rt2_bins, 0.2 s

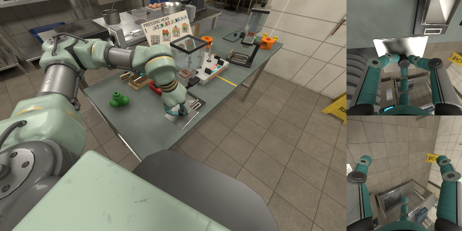R 403 -371 453, 54 -13 -83, 51 -74 44, 142, tips 0 -82 147, 71 41 147, -71 41 147. L 418 160 145, 21 -23 -95, 95 26 15, 21, tips 0 18 145, 17 -10 146, -16 -9 146. Base. Head 27 52. Camera 92 33 562, 55 28 -79, 45 -89 0

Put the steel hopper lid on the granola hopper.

0 128 128 128 128 128 128 0 128 128 128 128 128 128 128 128 128 127 129 158 130 129 126 243 128 128 128 128 128 128 128 128 128 128 128 128 128 128
